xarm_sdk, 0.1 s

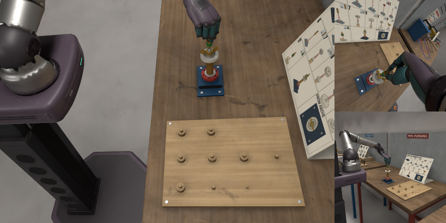R 531 180 1052, 0 0 -100, 61 -80 1, 0, tips 15 37 124, 16 55 126, 6 45 65, -10 42 58, -21 41 53. Base. Camera 519 -558 1689, -13 59 -80, 99 5 -13
arm.set_servo_cartesian([530.9, 180.3, 1051.7, 179.7, -0.1, 37.3])
arm.set_gripper_position(0)
arm.move_thumb(15.2, 36.5, 124.3)
arm.move_index(16.3, 55.0, 125.8)
arm.move_middle(6.3, 44.6, 65.4)
arm.move_ring(-10.2, 42.1, 58.2)
arm.move_little(-21.5, 41.0, 52.8)
base.move(0.0, 0.0, 0.0)

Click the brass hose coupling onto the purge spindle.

arm.set_servo_cartesian([530.5, 180.3, 1038.1, 179.8, 0.1, 37.3])
arm.move_thumb(16.2, 42.5, 122.3)
arm.move_index(17.1, 49.8, 124.1)
arm.move_middle(6.3, 43.6, 67.1)
arm.move_ring(-10.3, 41.3, 60.0)
arm.move_little(-21.6, 40.6, 53.9)
base.move(0.0, -0.1, 0.0)
